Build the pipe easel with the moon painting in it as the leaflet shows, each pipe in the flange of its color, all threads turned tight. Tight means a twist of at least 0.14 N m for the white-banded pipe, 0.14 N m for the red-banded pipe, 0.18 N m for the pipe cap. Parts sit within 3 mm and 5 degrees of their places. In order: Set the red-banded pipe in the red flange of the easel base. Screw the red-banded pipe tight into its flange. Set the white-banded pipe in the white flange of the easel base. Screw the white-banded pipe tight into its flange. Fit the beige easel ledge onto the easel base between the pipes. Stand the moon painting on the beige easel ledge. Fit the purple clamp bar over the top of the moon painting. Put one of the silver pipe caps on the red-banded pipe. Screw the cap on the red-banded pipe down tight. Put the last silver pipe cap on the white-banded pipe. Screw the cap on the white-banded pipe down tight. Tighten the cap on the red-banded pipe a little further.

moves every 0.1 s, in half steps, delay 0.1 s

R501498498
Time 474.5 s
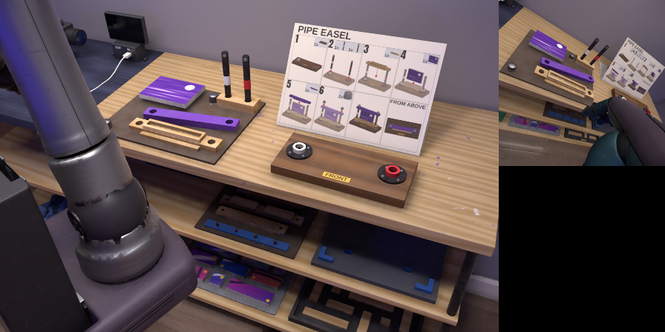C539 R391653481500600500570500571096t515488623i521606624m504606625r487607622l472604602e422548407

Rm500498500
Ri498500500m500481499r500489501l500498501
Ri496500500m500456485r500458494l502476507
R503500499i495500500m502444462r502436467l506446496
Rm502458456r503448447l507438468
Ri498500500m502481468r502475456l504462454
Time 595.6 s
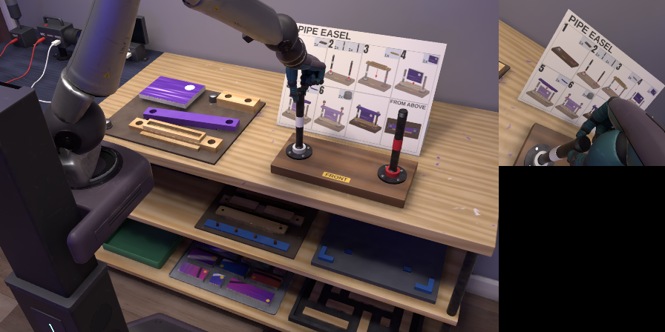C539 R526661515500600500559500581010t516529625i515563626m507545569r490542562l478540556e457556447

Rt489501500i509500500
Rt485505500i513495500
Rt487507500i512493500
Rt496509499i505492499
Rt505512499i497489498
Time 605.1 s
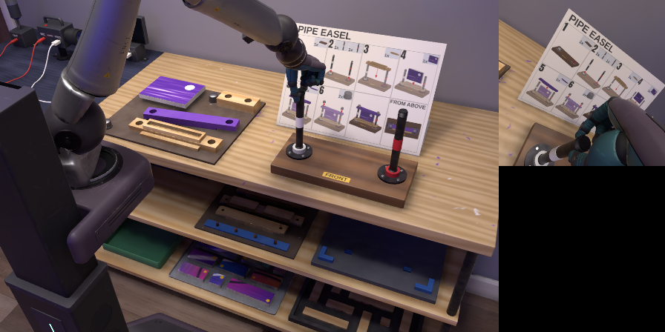C539 R526661515500600500559500581007t516531625i517561625m506545569r490542562l478540556e457556447

Rt500496500i499505500
Rt496497500i504503500
Rt489501500i509500500
Rt486505500i513495500
Rt487507500i511493500
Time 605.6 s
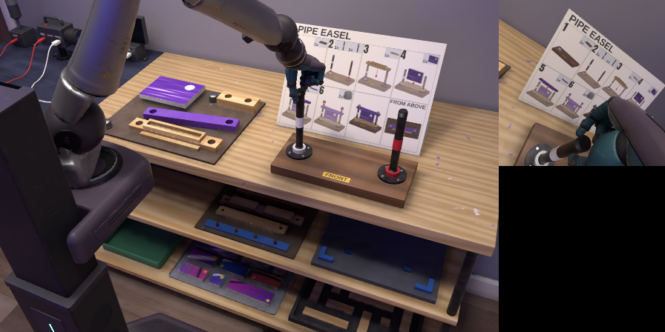C539 R526661515500600500559500581013t512527625i520566626m506545569r490542562l478540556e457556447

Rt496509499i505492499
Rt505512499i497489497
Rt511514498i492485496
Rt514510499i494489497
Ri495491497
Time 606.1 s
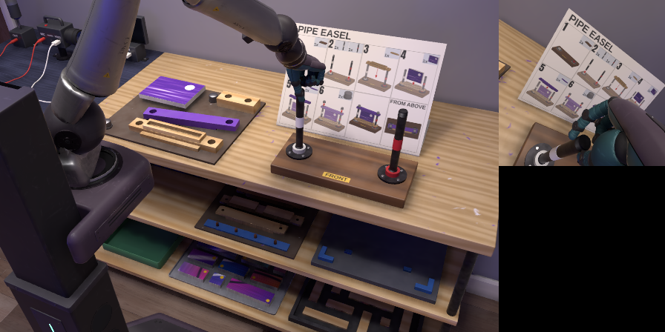C539 R526661514500600500559500581000t503536625i528555625m506545569r490542562l478540556e457556447

Rt513510498i495491496
Rt513511497i494490495
Rt513512496i494490495
Rt513513495i494489494
Rt513515495
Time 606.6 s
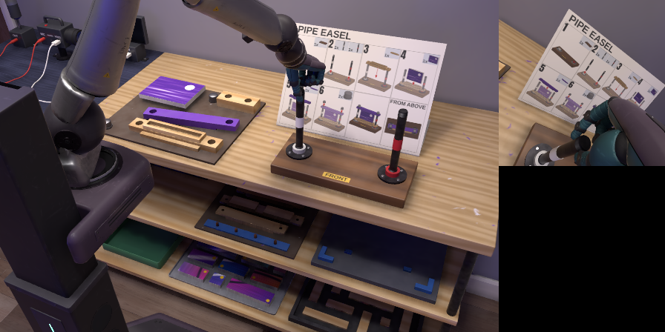C539 R526661515500600500559500581004t507533625i524558626m506545569r490542562l478540556e457556447

Ri496487495
hold
Rt503500499i497501500
Rt501497499i499503500
Rt500495500i500505500
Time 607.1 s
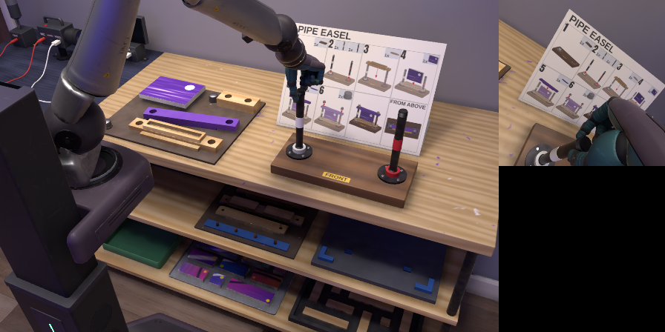C539 R526661515500600500559500581007t517531625i516561626m506545569r490542562l478540556e457556447

R499500497t497497500i502504500
Rt491499500i507501500
Rt487504500i512497500
Rt486507500i513493500
Rt492508500i508492500
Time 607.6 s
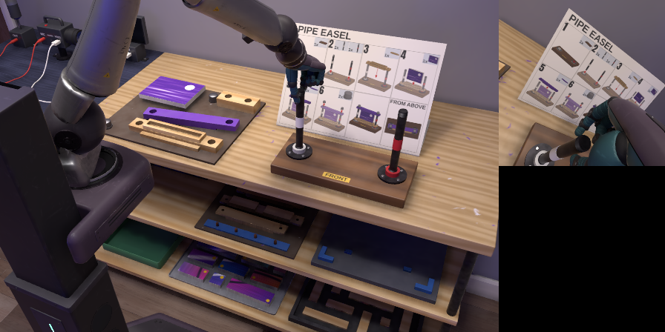C539 R526661515500600500559500581012t509527625i522565626m506545569r490542562l478540556e457556447

Rt501510499i500490498
Rt509513498i493486496
Rt512514498i492485495
Rt513509499i494491497
Ri495491496
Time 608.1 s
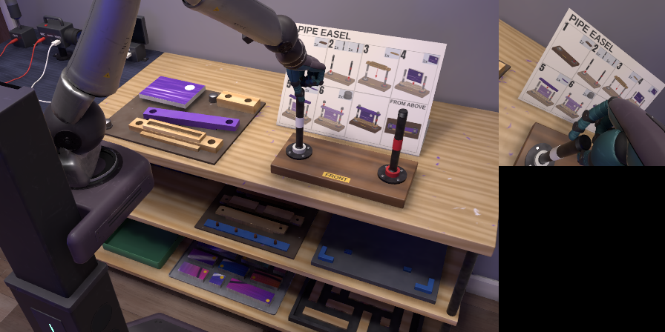C539 R526661515500600500559500581000t503536624i527554625m506545569r490542562l478540556e457556447

Rt514510497i495491495
Ri495490495
Rt513513496i494489495
Rt512514495
Rt512515495i496487495
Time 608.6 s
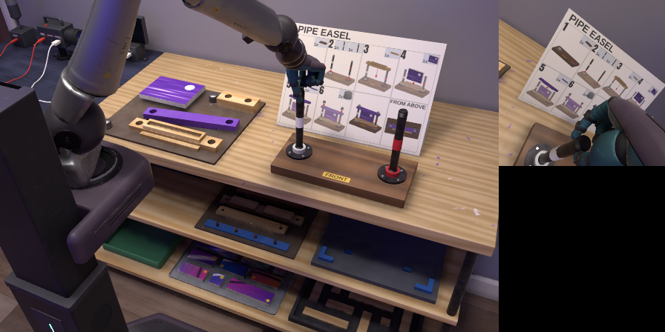C539 R526661515500600500559500581004t508532625i523558626m506545569r490542562l478540556e457556447

Rt511517494i497486494
Ri498486495
Rt504499500i497503500
Rt503496500i499505500
Rt501496500i500505500
